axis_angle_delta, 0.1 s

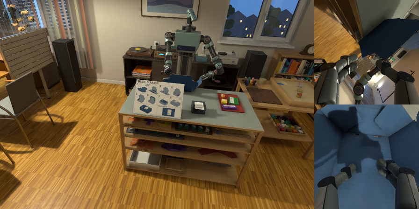R 623 -4 823, 2 65 -76, 99 8 10, 51, tips 0 -34 146, 12 33 146, -12 36 147. L 508 215 896, 29 -88 -39, 72 -7 69, 41, tips 0 30 145, 12 -29 146, -12 -28 146. Base. Camera 2497 37 1754, -83 -13 -54, -18 98 3

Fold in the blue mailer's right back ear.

right position: 0.1 -0.2 2.0; rotation: -0.10 0.20 -0.97 0.5; gripper: 5.6; thumb: 0.0 -0.3 0.0; index: 0.0 0.1 0.0; middle: 0.0 0.2 0.0
left position: 2.0 -3.9 3.1; rotation: 0.41 -0.83 -0.38 14.5; gripper: 4.4; thumb: 0.0 0.1 0.0; index: 0.0 -0.1 0.0; middle: 0.0 -0.1 0.0
base: 0.0 0.0 0.0
